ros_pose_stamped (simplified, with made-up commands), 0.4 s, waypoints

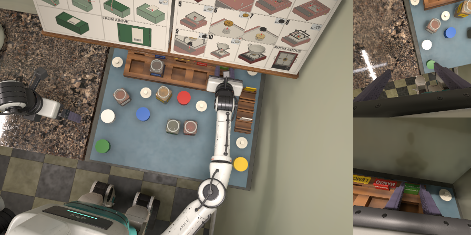R 819 -339 91, 77 7 -64, 10 -99 1, 43. L 439 175 279, 0 0 -100, 0 -100 0, 128. Base. Camera 401 -239 1158, 15 3 -99, 26 -96 1
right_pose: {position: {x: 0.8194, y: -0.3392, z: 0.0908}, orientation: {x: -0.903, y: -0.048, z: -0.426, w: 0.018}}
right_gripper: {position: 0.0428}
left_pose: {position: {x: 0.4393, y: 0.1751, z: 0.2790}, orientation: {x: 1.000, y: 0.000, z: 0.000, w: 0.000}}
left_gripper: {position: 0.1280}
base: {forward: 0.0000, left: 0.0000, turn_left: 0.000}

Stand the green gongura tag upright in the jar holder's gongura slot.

right_pose: {position: {x: 0.8206, y: -0.3393, z: 0.0868}, orientation: {x: -0.903, y: -0.048, z: -0.427, w: 0.017}}
right_gripper: {position: 0.0328}
left_pose: {position: {x: 0.4390, y: 0.1756, z: 0.2793}, orientation: {x: 1.000, y: 0.000, z: 0.000, w: 0.000}}
base: {forward: 0.0000, left: -0.0001, turn_left: 0.000}
